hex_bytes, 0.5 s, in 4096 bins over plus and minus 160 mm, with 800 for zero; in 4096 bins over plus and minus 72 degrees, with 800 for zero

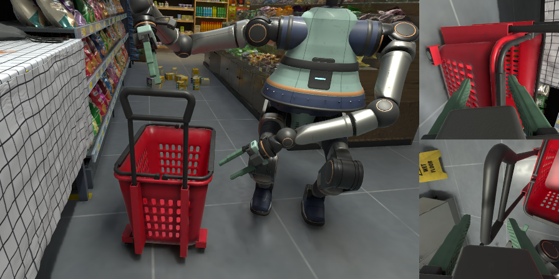R -150 183 829, 25 83 -50, 4 50 86, 58. L 90 503 858, -77 62 13, -63 -78 0, 58. Camera 895, 2 41 91, 100 -5 0

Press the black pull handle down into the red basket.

7F67D5A59800800800466800800800800800800466
